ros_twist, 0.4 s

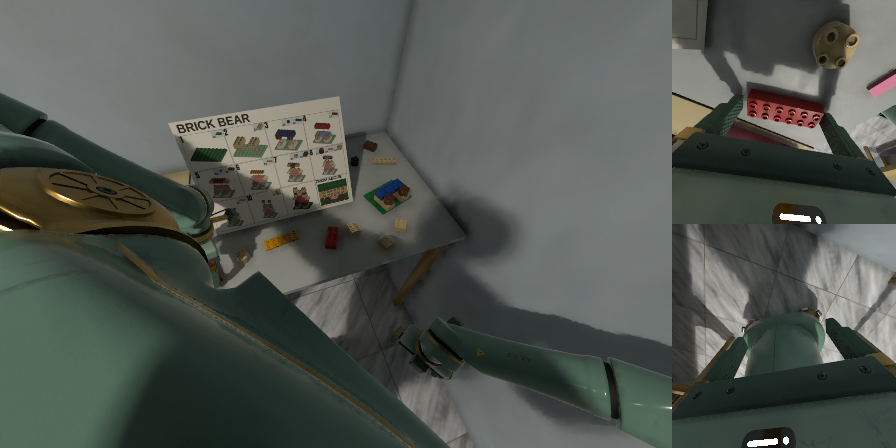R 321 -70 636, 0 0 -100, 0 -100 0, 110. L 118 459 781, -25 6 -97, -23 -97 0, 108. Base. Head 40 54. Camera 142 47 1314, 44 37 -81, 64 -77 0

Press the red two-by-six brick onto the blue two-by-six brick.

right_twist: {linear: {x: 0.000, y: 0.000, z: 0.000}, angular: {x: 0.00, y: 0.00, z: 0.00}}
right_gripper: {position: 0.110}
left_twist: {linear: {x: 0.000, y: 0.000, z: -0.001}, angular: {x: 0.00, y: 0.00, z: 0.00}}
left_gripper: {position: 0.068}
cmd_vel: {linear: {x: 0.000, y: 0.000}, angular: {z: 0.000}}
head: {pan: 0.00, tilt: 0.00}
